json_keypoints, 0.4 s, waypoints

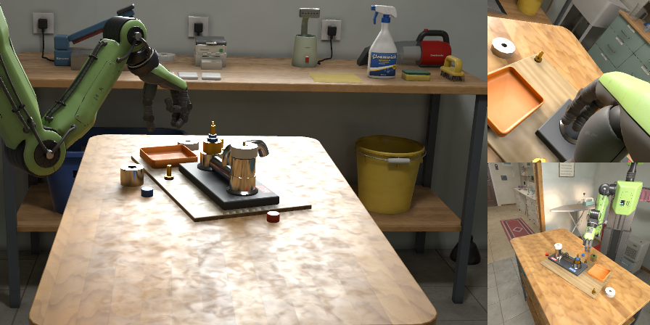R 506 -168 132, 0 0 -100, 100 -5 0, 47, tips 15 16 125, 23 78 125, 6 78 125, -10 40 66. Base. Camera -504 -1512 547, 65 70 -28, 74 -67 4
{"arm": {"points": [505.8, -167.8, 251.7, 472.4, -166.2, 131.8, 538.9, -169.7, 131.7], "thumb": [14.9, 16.0, 124.6], "index": [23.4, 77.5, 125.4], "middle": [6.3, 77.8, 125.1], "ring": [-9.9, 40.4, 66.1]}, "base": [0.0, 0.0, 0.000]}

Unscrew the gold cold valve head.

{"arm": {"points": [583.0, -210.1, 281.5, 550.7, -203.1, 161.4, 615.8, -216.3, 161.5], "thumb": [15.0, 15.7, 124.6], "index": [23.4, 77.3, 125.4], "middle": [6.5, 78.0, 125.1], "ring": [-10.0, 40.5, 65.7]}, "base": [0.1, 0.0, 0.000]}
